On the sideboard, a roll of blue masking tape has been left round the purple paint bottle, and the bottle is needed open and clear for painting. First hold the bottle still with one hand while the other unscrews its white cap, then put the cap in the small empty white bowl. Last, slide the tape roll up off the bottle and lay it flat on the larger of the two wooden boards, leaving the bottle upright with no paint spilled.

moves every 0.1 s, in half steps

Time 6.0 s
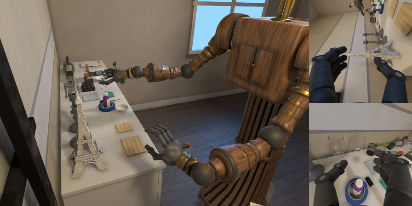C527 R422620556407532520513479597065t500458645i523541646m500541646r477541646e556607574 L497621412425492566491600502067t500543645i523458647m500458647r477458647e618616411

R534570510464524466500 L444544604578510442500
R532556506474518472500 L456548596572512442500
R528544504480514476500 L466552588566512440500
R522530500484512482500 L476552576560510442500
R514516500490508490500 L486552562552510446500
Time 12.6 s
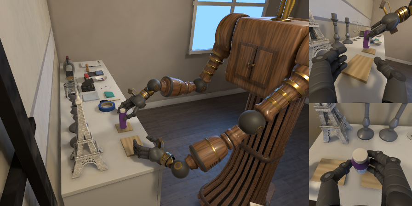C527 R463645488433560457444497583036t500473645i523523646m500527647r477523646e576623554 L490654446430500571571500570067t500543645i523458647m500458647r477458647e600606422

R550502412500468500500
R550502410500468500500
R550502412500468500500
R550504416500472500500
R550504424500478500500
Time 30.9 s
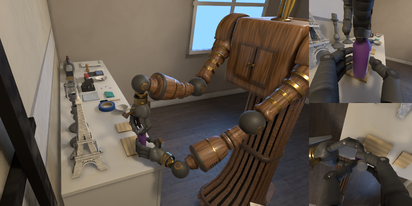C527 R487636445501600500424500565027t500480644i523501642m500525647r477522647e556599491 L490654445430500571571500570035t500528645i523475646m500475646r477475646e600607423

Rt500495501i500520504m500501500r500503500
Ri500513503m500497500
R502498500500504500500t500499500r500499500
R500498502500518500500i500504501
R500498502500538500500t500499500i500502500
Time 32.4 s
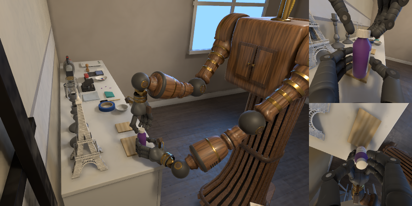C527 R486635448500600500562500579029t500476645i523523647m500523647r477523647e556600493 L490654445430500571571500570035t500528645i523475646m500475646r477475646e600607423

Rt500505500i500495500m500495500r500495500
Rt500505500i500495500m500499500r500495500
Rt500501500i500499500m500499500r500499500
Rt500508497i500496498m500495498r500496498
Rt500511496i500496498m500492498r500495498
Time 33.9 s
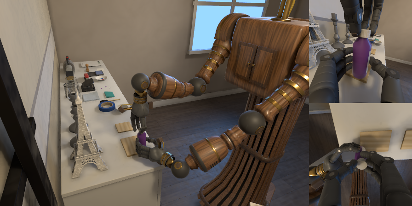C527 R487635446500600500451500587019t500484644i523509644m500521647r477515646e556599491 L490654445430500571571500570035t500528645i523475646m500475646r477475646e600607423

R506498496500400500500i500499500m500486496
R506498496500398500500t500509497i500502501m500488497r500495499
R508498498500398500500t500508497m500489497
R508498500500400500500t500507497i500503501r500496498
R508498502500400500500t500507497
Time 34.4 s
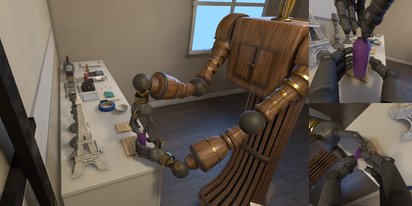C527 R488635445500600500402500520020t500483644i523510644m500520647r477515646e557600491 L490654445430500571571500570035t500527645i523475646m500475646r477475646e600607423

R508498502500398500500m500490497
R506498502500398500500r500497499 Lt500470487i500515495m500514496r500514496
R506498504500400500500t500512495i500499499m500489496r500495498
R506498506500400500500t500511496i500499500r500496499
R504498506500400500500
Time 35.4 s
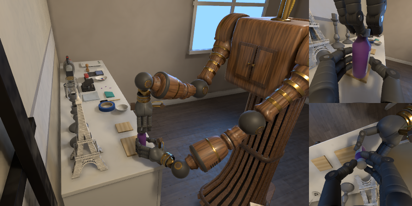C527 R490635448500600500524500403019t500483644i523508644m500520647r477515646e559602492 L490654445430500571571500570035t500527645i523474646m500474646r477474646e600607423

R498498506500400502500t500512495i500501500r500494497
R496496506500398500500t500511496r500494498
R494494504500398500500m500488496
R494494502500400500500
R494494502500400502500
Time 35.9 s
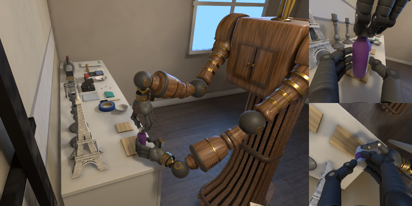C527 R489634449500600500590500456019t500483644i523509644m500520647r477515646e558602493 L490653445430500571571500570035t500527645i523474646m500474646r477474646e600607423

R496492502500414502500
R498496500502440500500
R500498500502466500500
R500498500500486500500t500509497i500501501m500489497r500495498
Rt500507498i500502501m500490497r500496498
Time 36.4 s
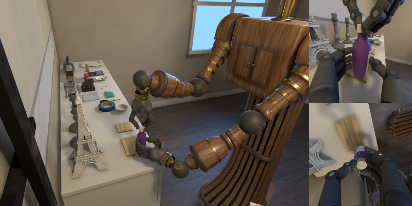C527 R488633449500600500599500513019t500483644i523509644m500520647r477515646e557601493 L490654445430500571571500570035t500527645i523474646m500474646r477474646e600607423

hold
hold
Rr500497499
hold
R502502502
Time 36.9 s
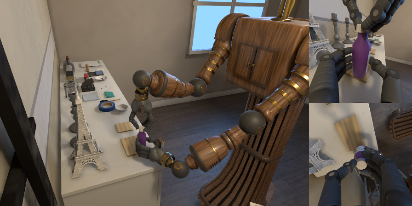C527 R488633449500600500599500513020t500482645i523511645m500520647r477515646e557601493 L490654445430500571571500570035t500527645i523474646m500474646r477474646e600607423

hold
R500500500
hold
hold
R502496502500502502500
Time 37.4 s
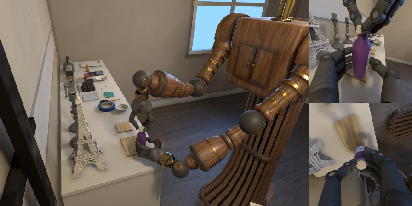C527 R488633449500600500599500513020t500482645i523511645m500520647r477515646e557601493 L490654445430500571571500570035t500527645i523474646m500474646r477474646e600607423

R500492504500506504500
R498490508500520506500
R496490516500538508500
R492492528498560510500
R486492536496578510500
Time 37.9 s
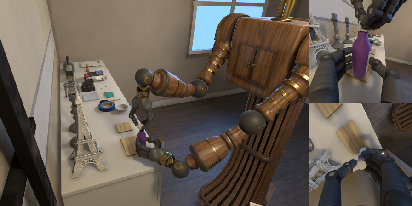C527 R486631453493600501598507484020t500482645i523511645m500520647r477515646e559603494 L490654445430500571571500570035t500527645i523474646m500474646r477474646e600607423

R484496542492590510500
R482498546490596512500t500509497r500496499
R480502552488598512500t500511496i500499500m500489497r500495499
R478504560486598512500
R474506568484596512500
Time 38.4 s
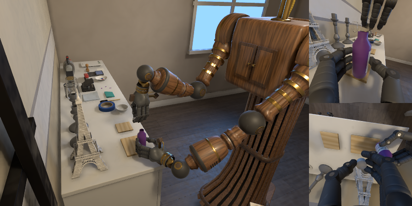C527 R481631467483599501547509412020t500483645i523511645m500520647r477515646e559609503 L490654445430500571571500570035t500527645i523474646m500474646r477474646e600607423

R470508574482596512500t500510496r500495498
R470510576480596512500
R470510578478596512500t500508497i500501500m500490496r500496498
R470510580476596512500
R470510580474596512500m500490497r500496499
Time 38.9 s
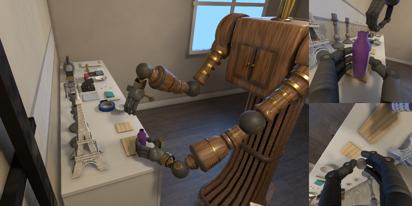C527 R473634486474596502467493406020t500483645i523510645m500520647r477515646e557614522 L490654445430500571571500570035t500527645i523474646m500474646r477474646e600607423

R468508578472594514500t500509497m500490497
R468510578470594514500t500511496i500499500m500489497r500495499
R470510578466592514500
R470510580464592514500
R470510580464592514500t500510496r500495498
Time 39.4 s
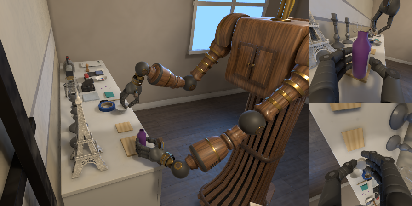C527 R463637510463593503409464481020t500483645i523510645m500520647r477515646e556615545 L490654445430500571571500570035t500527645i523474646m500474646r477474646e600607423

R470510578462590514500
R470512576460588514500t500508497i500501500
R470514576458588516500
R472520572456584518500
R474526568456580518500m500490497r500496499
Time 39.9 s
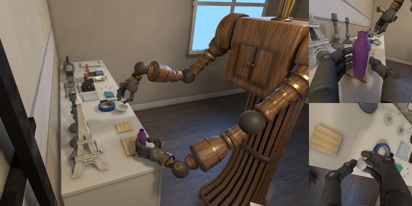C527 R454641531452588504436462566020t500482645i523511645m500520647r477515646e557611566 L490654445430500571571500570035t500527645i523474646m500474646r477474646e600607423

R476532566454578518500t500509497m500489497
R478534562454576518500
R480534554458566518500t500510496m500489496r500495498
R482534544462554516500
R488532532472538512500t500509497
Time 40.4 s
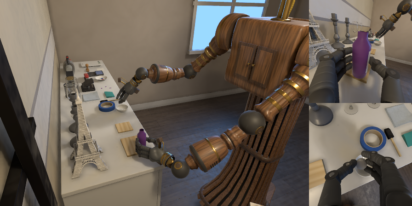C527 R448651547441580504497492600019t500483645i523511645m500520647r477515646e561608577 L490654445430500571571500570035t500527645i523474646m500474646r477474646e600607423

R494526520484524508500
R498518510492512504500t500508497m500490497r500496499
R500510502t500507497i500501500m500491497r500497499
hold
R502500500t500507498
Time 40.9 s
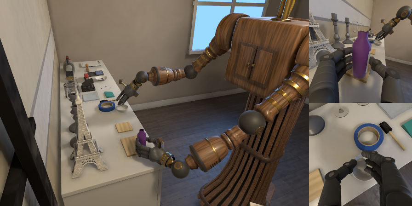C527 R447655549438579505508500600020t500482645i523512645m500520647r477515646e563609578 L490654445430500571571500570035t500527645i523474646m500474646r477474646e600607423

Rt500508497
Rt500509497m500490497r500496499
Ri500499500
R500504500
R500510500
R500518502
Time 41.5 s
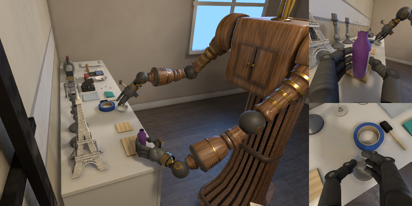C527 R447656549438579505508500600020t500482645i523511645m500519647r477515646e563609577 L490654445430500571571500570035t500527645i523474646m500474646r477474646e600607423

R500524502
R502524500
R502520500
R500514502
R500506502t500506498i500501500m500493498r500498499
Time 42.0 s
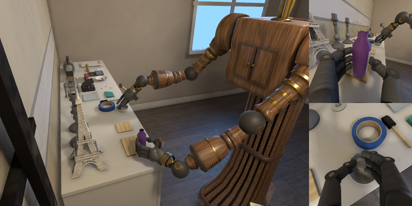C527 R447662550438579505508500600020t500482645i523511645m500519647r477515646e564611575 L490654445430500571571500570035t500527645i523474646m500474646r477474646e600607423

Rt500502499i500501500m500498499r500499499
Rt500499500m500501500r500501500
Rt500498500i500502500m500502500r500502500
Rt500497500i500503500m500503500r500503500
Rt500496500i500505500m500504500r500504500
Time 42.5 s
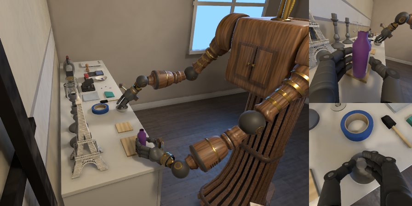C527 R447663550438579505508500600024t500480645i523513645m500522647r477517646e564611575 L490654445430500571571500570035t500527645i523474646m500474646r477474646e600607423

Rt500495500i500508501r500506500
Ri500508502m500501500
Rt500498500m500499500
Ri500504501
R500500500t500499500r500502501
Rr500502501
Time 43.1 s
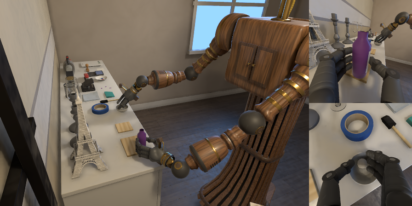C527 R447663550438579505508500600029t500477645i523523647m500523647r477522647e564611575 L490654445430500571571500570035t500527645i523474646m500474646r477474646e600607423

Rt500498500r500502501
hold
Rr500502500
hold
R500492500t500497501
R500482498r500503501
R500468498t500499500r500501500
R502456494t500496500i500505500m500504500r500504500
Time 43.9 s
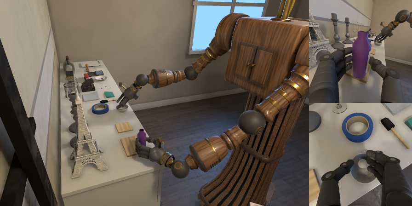C527 R447659550438579505508500600031t500474645i523523647m500523647r477524647e563610576 L490654445430500571571500570035t500527645i523474646m500474646r477474646e600607423

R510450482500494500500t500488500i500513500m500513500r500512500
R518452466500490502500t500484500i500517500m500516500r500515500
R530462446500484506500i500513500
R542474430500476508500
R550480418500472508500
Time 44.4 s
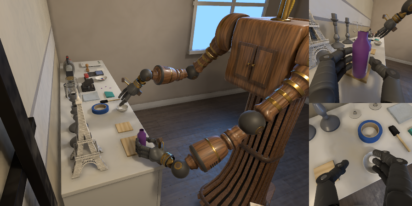C527 R453648538435576497495500600061t500460645i523539647m500538647r477538647e567610579 L490654445430500571571500570035t500527645i523474646m500474646r477474646e600607423

R554484412498472510500
R554486410498470510500r500501500
R554486410498470508500
R554486410496470508500
R554486410496470510500
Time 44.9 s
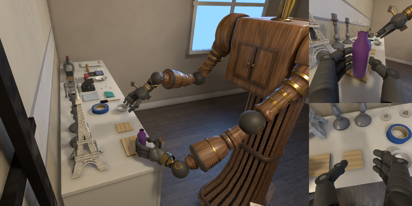C527 R466644515433571480471500596063t500458645i523539647m500539647r477539647e578618572 L490654445430500571571500570035t500527645i523474646m500474646r477474646e600607423

R554486410496470510500
R552484410494470508500
R552486410494470506500
R552486410494470506500
R554488410494470506500
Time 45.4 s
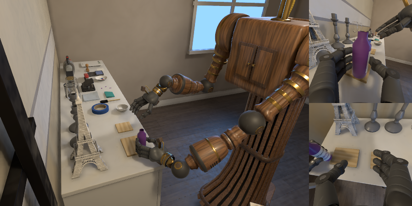C527 R482640487437564456443500582063t500458645i523539647m500539647r477540647e589626557 L490654445430500571571500570035t500527645i523474646m500474646r477474646e600607423

R552488410494470506500
R550490410494470506500
R544492414496472506500
R530502420496478504500
R514512428496484502500t500504500i500497500m500497500r500496500
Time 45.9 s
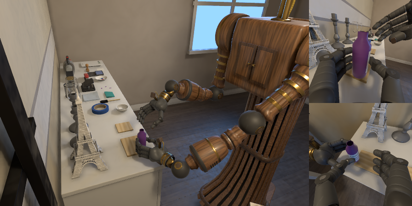C527 R494638462447558438424500565063t500458645i523539647m500539647r477540647e598629536 L490654445430500571571500570035t500527645i523474646m500474646r477474646e600607423

R496522442498490500500t500507499m500496499
R482526454498494500500t500503500i500497500m500497500r500497500
R478526466t500508499i500495499m500495499r500496499
R482522476500500500500t500500501i500499500m500499500r500499500
R488514486t500499500
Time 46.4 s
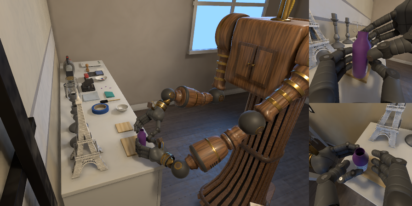C527 R491645450450557435420500561053t500464645i523535646m500535646r477535646e595628526 L490654445430500571571500570035t500527645i523474646m500474646r477474646e600607423

R494506492m500502500
R498502496m500501500
Rm500501500
hold
Rt500504500i500496500m500496500r500496500
Rt500512500i500489500m500489500r500489500
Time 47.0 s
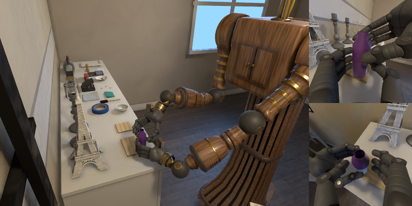C527 R490646448450557435421500561055t500462645i523536647m500535646r477535647e594627525 L490654445430500571571500570035t500527645i523474646m500474646r477474646e600607423

Rt500507499i500496499m500496499r500496499
Rt500502500i500498500m500498500r500498500
Rt500505500i500495500m500495500r500495500
Ri500496500m500496500r500496500
Ri500495500m500496500r500495500
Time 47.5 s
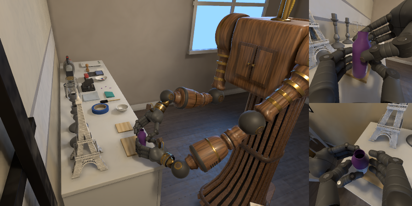C527 R490646448450557435421500561039t500471645i523527647m500528646r477527647e594627525 L490654445430500571571500570035t500527645i523474646m500474646r477474646e600607423

Rt500505499
Rt500514495i500493498m500492498r500493498
Rt500522492i500490497m500487497r500490497
Rt500518494i500492498m500488497r500492498
Rm500486497r500491498
Rt500515496i500494499m500487497r500492498
Rt500513496i500495499m500488497r500493498
Rt500512497i500496499m500489498r500494499
Rt500511497i500497499m500490498r500495499 Lt500477491i500512497m500511497r500512497
Rt500510497i500498499m500491498 Lt500492498i500504499m500504499r500504499
Rt500509498i500498500r500496499 Lt500501500i500499500m500499500r500499500
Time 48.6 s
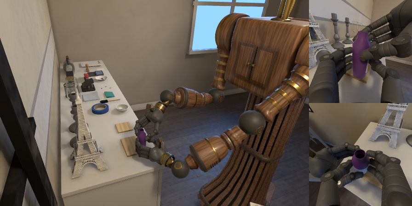C527 R490646448450557435421500561036t500474644i523523646m500527647r477524646e594627525 L490654445430500571571500570035t500527645i523474646m500474646r477474646e600607423

Lt500502500i500498500m500498500r500498500
Rm500492498 Lt500503500i500497500m500497500r500497500
Rr500497499 Lt500504500i500496500m500496500r500496500
Rt500508498i500499499 Lt500506500i500495500m500495500r500495500
hold
Rt500507498m500493498 Lt500503500
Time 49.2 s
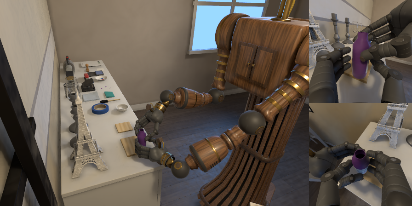C527 R490646448450557435421500561036t500473645i523523646m500527647r477524646e594627525 L490654445430500571571500570048t500534645i523468646m500468646r477468646e600607423

hold
R500498502t500508498i500498500m500492498 Lt500504500i500496500m500496500r500496500
R496496506t500509498 L504500498t500512500i500488500m500488500r500488500
R488492512500502500500r500496499 L506500496t500517500i500483500m500483500r500483500
R478486524500506500500 L512500490
R468484536500510500500 L516498484i500491500m500491500r500491500
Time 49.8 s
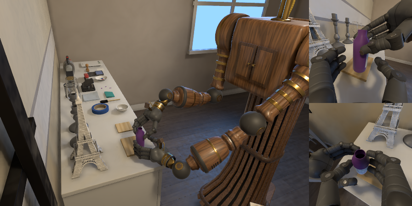C527 R487645451449558436422500562036t500473645i523523646m500527646r477524646e592627527 L491654444430500571571500570076t500547645i523453647m500453647r477453647e602608423

R458484548500512500500 L520498480
R452484560500516500500 L524498478
R448488570500520500500t500508498r500497500 L530496476
R446492576500522500500t500507498i500499500 L534494474
R444496580502522500500 L542488474
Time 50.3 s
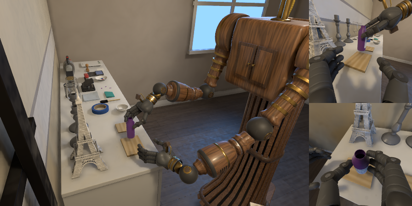C527 R473642469440558445433500574036t500473645i523523646m500527647r477524646e582626540 L498653438430500571571500570084t500551645i523450647m500450647r477450647e611615423

R444496582502522500500 L550484472
R444498582500524500500m500493498r500498499 L552482472
R444498582500524502500t500506498 L548482474
R444498582500524502500m500493499 L536488482
R444498582500524500500 L522492490
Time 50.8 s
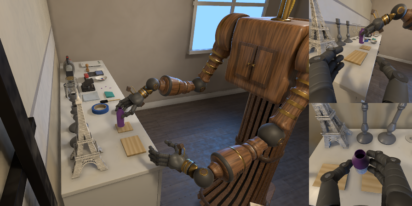C527 R457641492429558460451500587037t500473645i523523646m500528646r477524646e573622555 L510649431430500571571500570084t500552645i523450647m500450647r477450647e625622424

R444498580502524500500t500508498r500497499 L510494494
R442498580502524500500i500498499m500492498
R444498580500524500500t500509498i500497499m500491498r500496499
R444498582500524502500
R444498582502524502500
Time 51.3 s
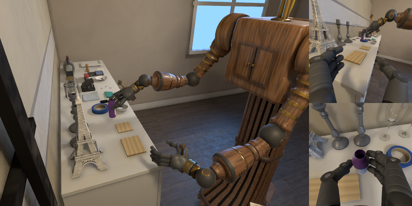C527 R441641515422558477471500596036t500473645i523523646m500527647r477524646e564616564 L512648430430500571571500570084t500552645i523450647m500450647r477450647e627623423

R444498582502526500500
R444496580500524500500
R444498580500524500500
R442498580502524500500
R444498578502524500500
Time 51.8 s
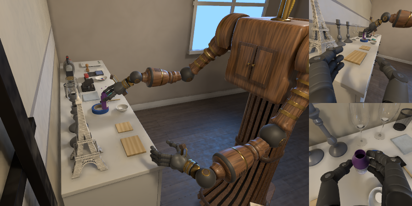C527 R425641538419558496494499600036t500473645i523523646m500527647r477524646e554609566 L512648430430500571571500570084t500552645i523450647m500450647r477450647e627623423

R452502568500520500500
R462508556500516500500t500508498i500499500m500492498r500497500
R474514538502512502500
R484516522502508502500
R496514510
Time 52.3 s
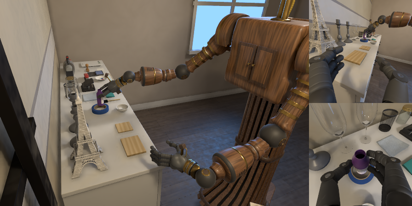C527 R415644552419558507508499600036t500473645i523523646m500527647r477524647e547604563 L512648430430500571571500570084t500552645i523450647m500450647r477450647e627623423

R500508502t500507498
hold
Rr500498499
Rt500506498
Rt500506499
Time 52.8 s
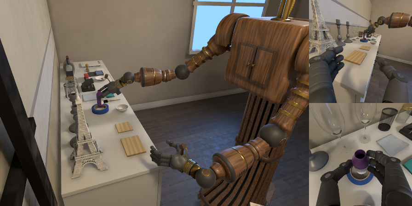C527 R415646552419558508508499600037t500473645i523523646m500527647r477524646e547604562 L512648430430500571571500570084t500552645i523450647m500450647r477450647e627623423

R502500500t500507498
R500504500t500508498r500497499
R500508498500500498500
R498514496
R498522496502500498500r500497500
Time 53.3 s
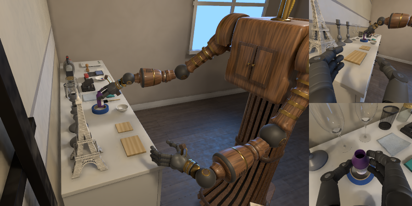C527 R415648552419558508508499600037t500473645i523523646m500527647r477524646e546604561 L512648430430500571571500570084t500552645i523450647m500450647r477450647e627623423

R498526496502498498500
R498524496502498498500
R500520498
R502512500
R502506500
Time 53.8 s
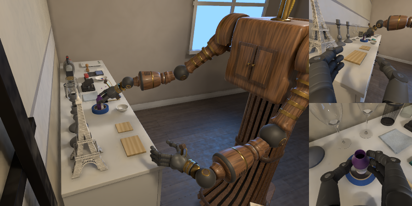C527 R414654551420560508507497600037t500473645i523523646m500527647r477524647e545604558 L512648430430500571571500570084t500552645i523450647m500450647r477450647e627623423

R500504500t500507498r500498499
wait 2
Rt500505499i500499500m500494499
Rt500502500m500498500r500499500
Rt500499500i500501500m500501500r500501500
Rt500498500i500502500m500502500r500502500
Rt500497500i500504500m500503500r500504500
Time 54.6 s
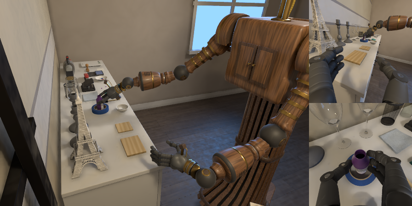C527 R414655551420559508507497600040t500471645i523524646m500529647r477525646e544604557 L512648430430500571571500570084t500552645i523450647m500450647r477450647e627623423

Rt500496500i500505500m500504500r500505500
Rt500487500i500514500m500511500r500514500
Rt500480500i500521500m500517500r500517501
Rt500474500i500524500m500521500r500521501
Rt500471500i500524500m500524500r500528500
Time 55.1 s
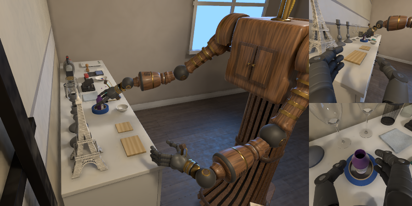C527 R414655551420560508507497600072t500455645i523543647m500544647r477542647e544604557 L512648430430500571571500570084t500552645i523450647m500450647r477450647e627623423

Rt500470499i500529500m500526500r500531499
Rt500479500i500519501m500518500r500520500
Rt500488500
Rt500494499i500506499m500507499r500506499
hold
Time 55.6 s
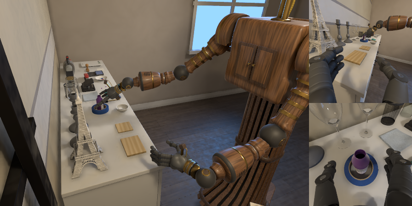C527 R414655551420559508507497600126t500427645i523571647m500572647r477572647e544604557 L512648430430500571571500570084t500552645i523450647m500450647r477450647e627623423

hold
R500500500502498498500t500501500i500498500m500498500r500498500
R498502500504496496500t500504501i500498501m500498501r500498501
R496504500506494496500t500513503i500494502m500494502r500494502
R494508498510492496500t500503501i500499500m500499500r500499500
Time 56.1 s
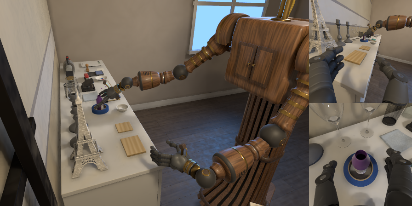C527 R413656551421561507504493600121t500432646i523570648m500571648r477570648e543603556 L512648430430500571571500570084t500552645i523450647m500450647r477450647e627623423

R494512498512492494500t500510503i500495501m500495501r500495501
R494514498512492494500t500496498i500500499m500500499r500500499
R496522498508492494500t500502500i500499500m500499500r500499500
R496528498504494496500t500510501i500496501m500496501r500496501
R498530500t500496498i500502499m500501499r500501499
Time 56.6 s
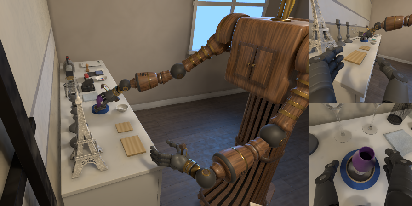C527 R412661551424564507497486599116t500435647i523568648m500568648r477568648e539600552 L512648430430500571571500570084t500552645i523450647m500450647r477450647e627623423

R500524502502500500500t500494498i500502499
R502516502
R502508500
hold
R500500500
Rt500505500i500496500m500496500r500496500
